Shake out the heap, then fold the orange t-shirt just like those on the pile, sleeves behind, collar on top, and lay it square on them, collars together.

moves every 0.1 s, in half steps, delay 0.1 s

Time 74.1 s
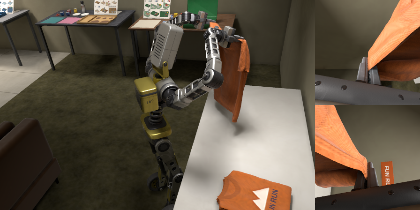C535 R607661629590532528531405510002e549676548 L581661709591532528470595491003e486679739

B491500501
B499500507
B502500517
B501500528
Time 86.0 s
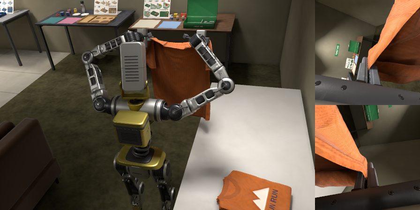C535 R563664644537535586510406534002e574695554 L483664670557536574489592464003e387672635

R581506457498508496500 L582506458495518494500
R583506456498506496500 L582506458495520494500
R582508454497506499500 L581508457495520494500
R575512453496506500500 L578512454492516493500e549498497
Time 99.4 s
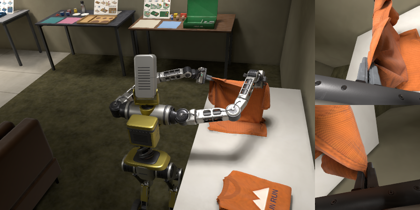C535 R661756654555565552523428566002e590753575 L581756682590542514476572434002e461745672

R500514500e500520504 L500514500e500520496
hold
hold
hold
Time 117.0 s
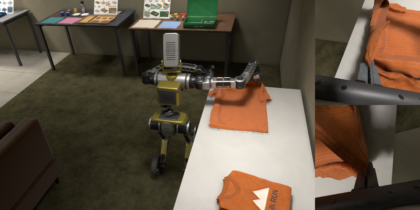C535 R693824758532594487531502595002e634778708 L612824784577561482470510405002e500788812

R500514504473500508500 L502514504468500512500
R500514504474500510500 L501514502470500511500
R502514504472500511500 L499514503470500511500
R502512504471500509500 L500514504470500511500
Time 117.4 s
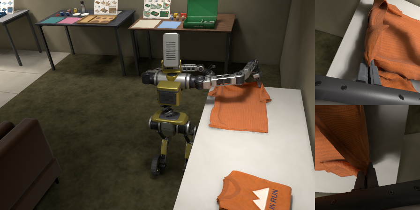C535 R693827759525591469530524593002e635776721 L613827785572562467469486406002e502795809

R500512504473500508500 L502514504471500513500
R502512504475500507500 L502512504473500512500
R501508502483500506500 L499506503482500508500
hold
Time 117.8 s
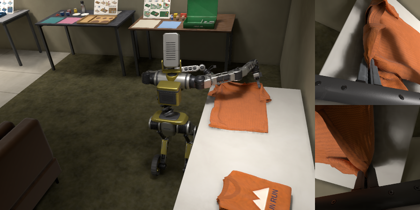C535 R694830760520585451528543586002e633777735 L613830786566560455472464411002e505799806

L499500498
hold
hold
R500500500500500500530 L501500502500500500530
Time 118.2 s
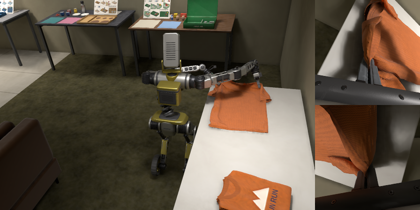C535 R694830760520585450527544586002e633777735 L613830786566560454472463412002e505799806

hold
hold
hold
hold
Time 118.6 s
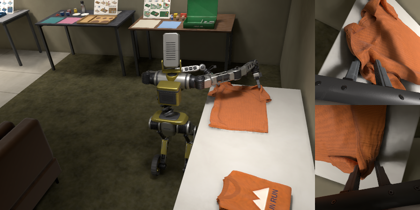C535 R694830760520585450528544586032e633777735 L613830786566560454472463412032e505799806

hold
R502486505505500498500 L499484507504500498500
R507458516513500494500 L497458519509500496500e494470516
R509438525519500494500 L495438528514500496500e494452520
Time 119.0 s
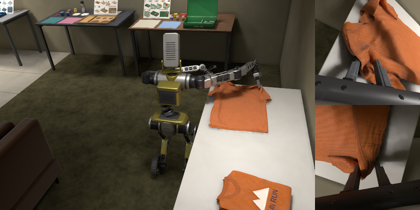C535 R694828760521586453528541587032e633776734 L613827787566560455471465411032e504796807

R511432528522500495500 L497434532515500495500
R512434527521500493500 L497434532515500495500
R512434527521500493500 L497432532515500495500
R509448520517500494500 L498448525511500495500
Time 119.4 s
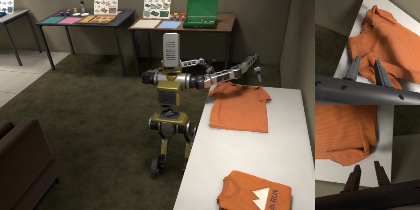C535 R697813766525591467530526592032e633770733 L612813794568562462470476408032e503786810

R504474509 L499476512505500498500
hold
hold
hold
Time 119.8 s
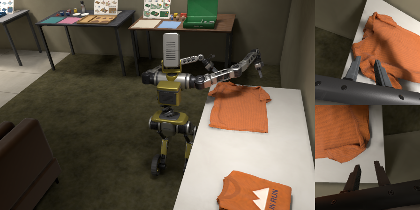C535 R697808768527592472530520593032e632769733 L612808796569563464470480407032e502784811

R479486516506500499517e501486488 L465484520510500507517
R458470532512500501500e502484479 L430468538517500512500e448456541
R447458537514500502500e501486482 L412460549520500515500e437446544
R449462538515502504500 L413462546521502517500e442448533
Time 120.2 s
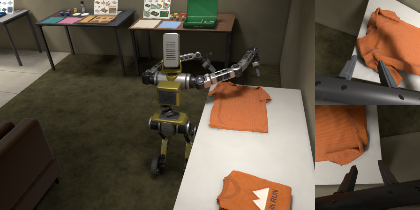C535 R690802774526594478530513594049e633766730 L600802803565571471471488405049e493777817

R451464537515502504500 L415462545521502517500e444452526
R449460538514500502500 L416460547521502517500e443450519
R449462538514500502500 L414462548521502517500
R450462540514500502500 L413462546521502517500
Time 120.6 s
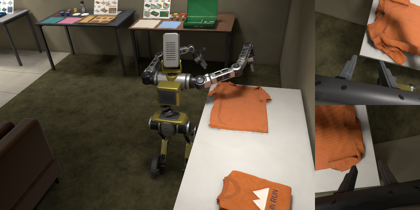C535 R679794782524596489530503595049e632764729 L581794813555582483471499404049e481767822

R449462538514500502500 L416460547520500515500
R449460538515500504500 L416460547520500515500
R451460537515502504500 L414460548521502517500
R451464537514502502500 L414462548521502517500e446460498
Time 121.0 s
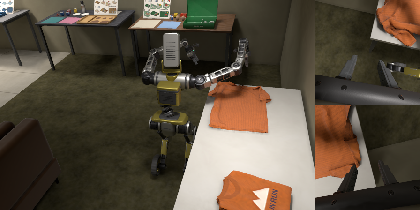C535 R668786790522598499531494595049e632762730 L562785823545589496470511405049e469759823

R449472534510500502500 L414470543516500515500
R447478528506498504500 L415478541508498512500
R448482526504498505500 L415484541505498511500
R448484526505500506500 L413484540505498511500
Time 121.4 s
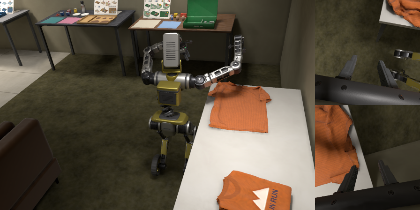C535 R657780797520598505531489594049e631760732 L544780832537593504470516406049e457755824

R448484526505500506500 L413482540505498511500e443490495
R448482526504498505500 L415484541505498511500e448488493
R448482526504498505500e492482510 L415484541505498511500e450492492
R449482528504500505500e488474508 L413484540505498511500
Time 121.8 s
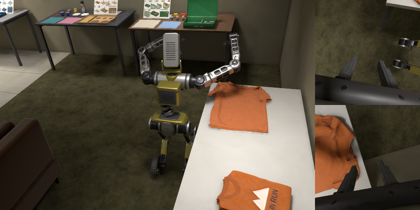C535 R646776803516598509531487594049e629757735 L525776841529595508470517406049e444753822

R448482526504500505500e489480509 L413482540505498511500
R448482526504498505500e490484516 L415482541505498511500
R450482525505498506500e490484516 L415482541506498513500
R449482528505500506500e486476513 L413484540506498513500
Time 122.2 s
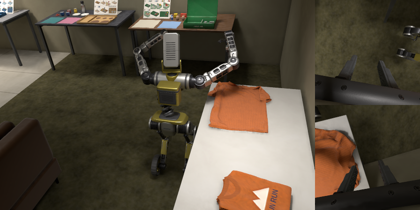C535 R634773808513598512531484594049e627753738 L506773850521597512469518407049e435753820

R448482526504500505500e484476514 L413482540505498511500e461490482
R448482526506498504500 L413484541505496511500e464484479
R448482526506498504500 L414482539505496511500e468478477
R448482526504500505500 L414482539505498511500e470480476
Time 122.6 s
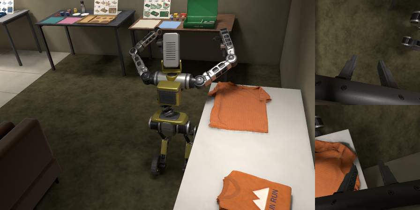C535 R623769814509598516530482593049e624749742 L487769858513598516470519407049e427750816

R448482526504500505500 L413482540505498511500e474486481
R452484524504498505500 L419484539505498511500e478486479
R470490516 L451490522e487486486
R492498506501500502500 L484496507
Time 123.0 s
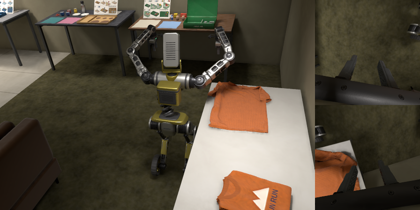C535 R613765819507598519530480593049e621746746 L471766865507598518469520407049e422747812

R500500500
hold
hold
hold
B504500500
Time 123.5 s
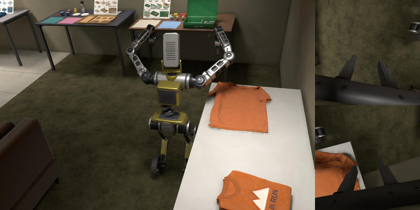C535 R613765819506598519531480593049e621746746 L471766866506598519469520407049e422747812

B517500500
B532500500
B541500500
B540500499
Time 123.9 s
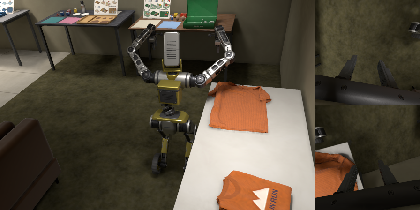C535 R616765827506598519531480593049e624746757 L474765874506598519469520407049e426747822

B529500499
hold
B500500497
B497500490
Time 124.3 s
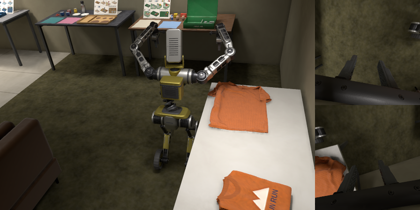C535 R620766837506598518531481593049e627746764 L478766884506598518469519407049e429747830

B499500482
B500500476
R502500499 B500500469
B500500463
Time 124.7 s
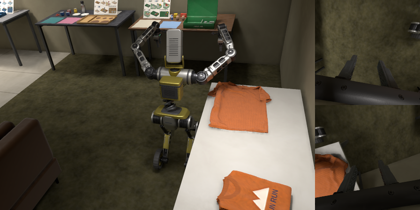C535 R625765830507598518536480591049e628746755 L486766885507598518464520409049e435747835

L503500501 B501500457
L503500501 B501500451
R502500499 B500500445
B500500440
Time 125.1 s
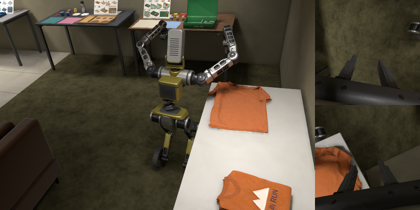C535 R636765813510598517548480585049e629746737 L506766887510598517452520415049e449747845

B500500436
B500500431
L502500499 B500500427
R499500498 B500500424
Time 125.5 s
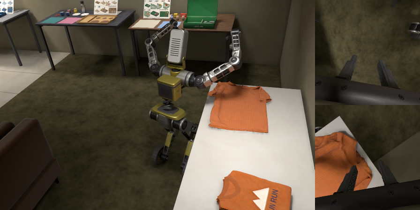C535 R648765786513598515564480574049e625746713 L535766885513598515436520426049e472747855

B500500422
B500500419
B500500417
B500500416
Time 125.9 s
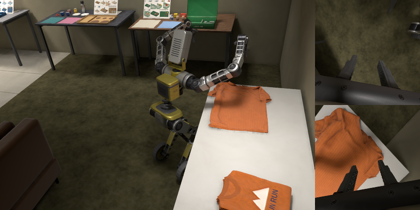C535 R654765752516598511580480556049e615746686 L568766875516598511420520443049e501747861

B500500416
B500500415
B500500416
B500500417
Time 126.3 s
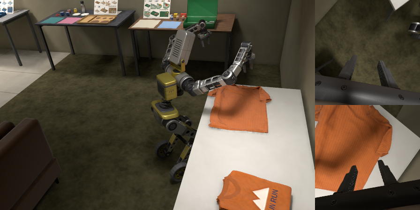C535 R652765715519598507592480534049e597746661 L600766855518598507408520466049e531747859

B500500419
B500500421
B500500424
B500500427
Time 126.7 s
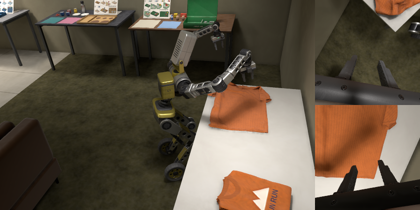C535 R641765681520598502597480511049e575746642 L625766830519598502403520489049e558747851

B500500431
B500500435
B500500440
B500500445
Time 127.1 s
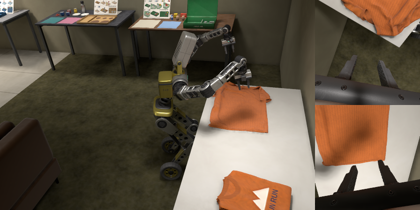C535 R625765655520598498598480491049e554746631 L640766804519598498402520509049e579747839

L499500503 B500500450
B500500456
R501500502 B500500462
B500500469
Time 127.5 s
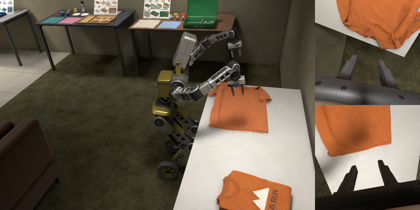C535 R612765639519598495595480477049e538746626 L648766785519598495405520523049e591747829

B500500475
B500500482
R503500501 L499500503 B500500489
hold
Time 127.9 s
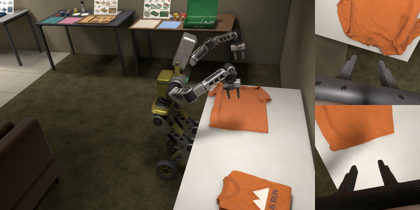C535 R604765633519598494593480470049e532746625 L650766775519598494407520530049e596747824

hold
hold
hold
R475532507505500502511 L465528496502500504519
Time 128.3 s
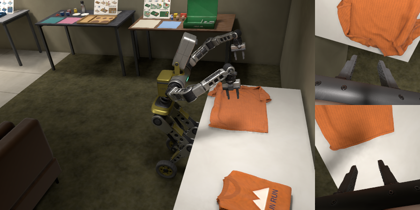C535 R604765633519598494593480470049e532746625 L650766775519598494407520530049e596747824

R451562513511500504500 L431556494503500507500
R440574512513498505500 L415566492501500508500
R441572516515498504500 L416564494501500508500
R441574516513498505500 L416566494502500510500e483522536
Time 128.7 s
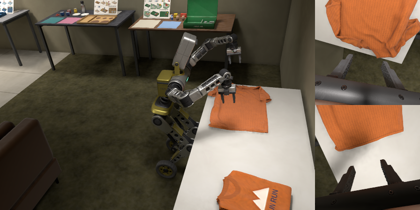C535 R594778635516599501594485469060e521756617 L636777774515599495406515530068e593753834

R441574516513498505500 L417566491502500510500e485518529
R441574516514500507500 L417566491502500510500
R441572516514500507500 L418566493502500510500
R441572516513498505500 L418564493502500510500
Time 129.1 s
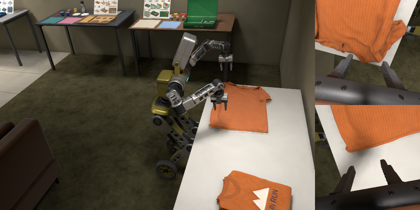C535 R582794639512599511595492468060e509766612 L619791772508600497405509530068e590758840

R440572514513498505500 L416564494504500509500
R440572514514498507500 L418564493504500509500
R445568514513500505500 L424560493502500510500e498508505
R465542509508500503500 L452538495
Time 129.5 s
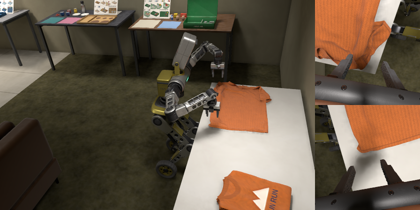C535 R569810642508597521595499469060e495775612 L601805771502600500405502531068e590761842

hold
hold
hold
hold
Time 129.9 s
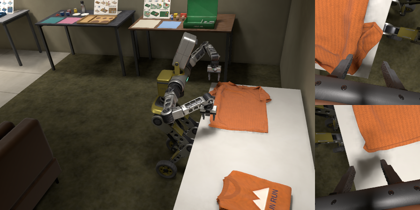C535 R566813643508597523595500469060e494776612 L597808770500600500405500530068e590761842

hold
R502500499
L502500499
hold
hold
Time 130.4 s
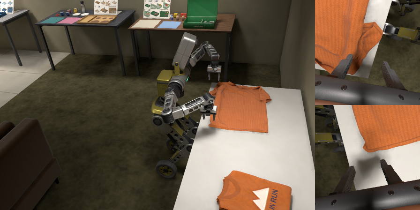C535 R566813642508597523595500469060e494776612 L597808770500600500405500531068e590761842

hold
R503510507496506502483 L494512492500514500492
R505520515493514503500 L488526483500528500500
R504526518491516504500 L486534478500532500500
R504526518491516504500 L486532478500532500500
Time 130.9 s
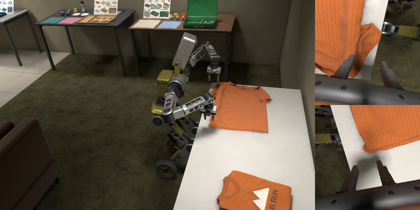C535 R567816645507598519593500463043e496775612 L595812768500600500410500543060e592762839

R504526518492516506500 L486532478500532500500
R506524517492516506500 L486532480500532500500
R506524517489516505500e524484500 L486532480500532500500
R504526518489516505500e526488499 L486532480500532500500
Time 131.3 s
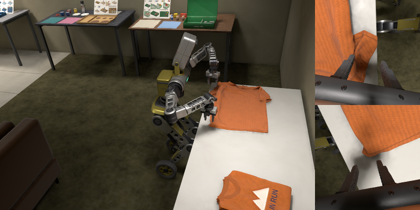C535 R568822648505599512588501452043e501773611 L592819763500600500422500563060e597764835

R504524518491516504500e526494499 L486532478500530500500
R504526518491514504500e529492500 L486534480500528500500
R503534512493508503500 L492540486498518501500
R501542506495502504500 L498548495e508516490
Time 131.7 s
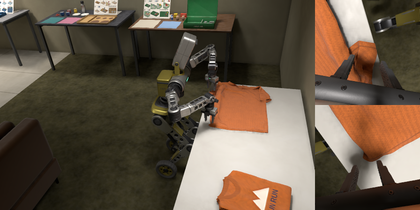C535 R569827652503600504582500443043e507772611 L589826759500600500438500578060e601766830

R502548504495500504500 L499554498
R501546502495500502500 L499550498
R501528502496500502500 L498530501500500500500
L500510500
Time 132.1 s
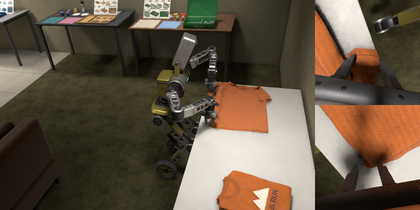C535 R569837653500600500582500442043e510773611 L589837758500600500439500579060e602770829

hold
hold
hold
R500506500 L500504500
R500508500 L500506500
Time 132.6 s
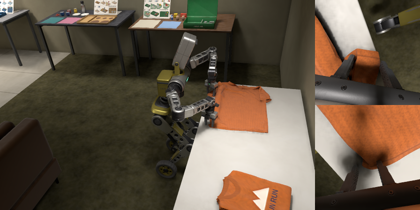C535 R569837653500600500582500442043e510773611 L589837758500600500439500579060e602770828

L500506500
hold
hold
R500508500501500502460 L500506500501500502490
R500508500501500502460 L500504500501500502490
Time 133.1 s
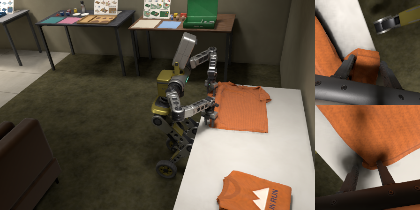C535 R569837653501600500582499442043e510773611 L589838758500600499439501579060e602770829

R500506500501500502460 L500504500503500501490
R496506500502500504494 L500504500503500501490
R497508499 L500504500501500502490
L499506503501500502490
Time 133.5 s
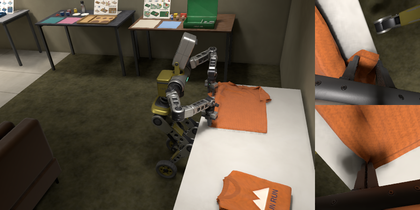C535 R569837653501600500582499442003e510773611 L589838758501600500439501579032e602770828

L499506503501500502490
L498504501501500502490
L498506501501500502490
L498506501503500501490
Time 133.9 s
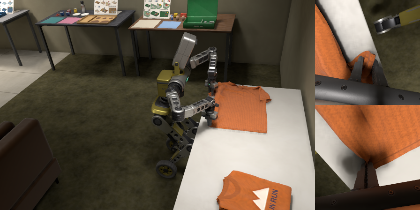C535 R569837653501600500582500442003e510773611 L589838758500600499439501579013e602770828

L498504501503500501494
L498506501501500502494
hold
hold
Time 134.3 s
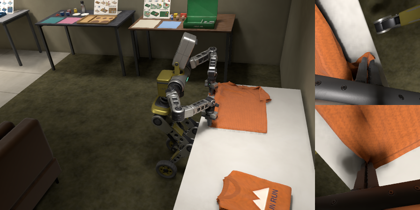C535 R569837653501600500582500442003e510773611 L589838758501600500439501579005e602770828

hold
L499506503501500502490
hold
hold
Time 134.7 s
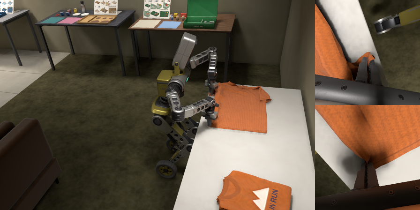C535 R569837653501600500582500442003e510773611 L589837758500600500439501579004e602770829

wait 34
L498504501
hold
R497506499
hold
hold
hold
R493490499499492503500 L495480504507492506500
R488474497499484503500 L493456508514484511500
R486462498500480500500 L491442509515480513500
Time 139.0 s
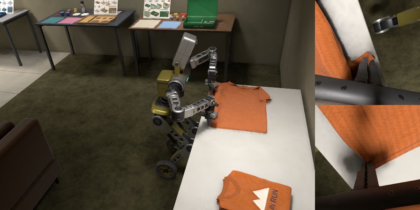C535 R568835653500600500585500447003e509773611 L589833759496600504435494575004e602768827

R486460498500480500500 L487444510516478515500
R479472498500482500500 L476458520515476518500e494476501
R472484497500486500500 L465472529515476518500
R470488496500486500500 L460478533513474518500
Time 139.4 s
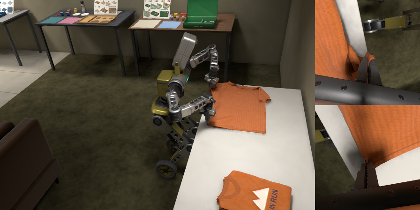C535 R563828652500600500591500459003e504773611 L583823763483598513424479562004e601763828

R470488496500486500500 L458478534513474518500
R469490499500486500500 L458478534513474518500
R471490498501488502500 L461478531515476518500
R484494498 L476486520509484511500
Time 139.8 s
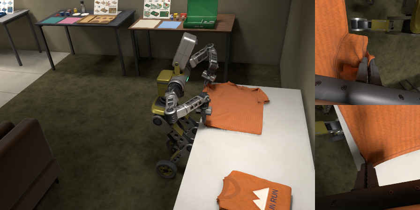C535 R557826652500600500595500468003e497775611 L575818770467593517418463544004e598763833

R495498498500498500500
L500502500501498502500
L500502500
hold
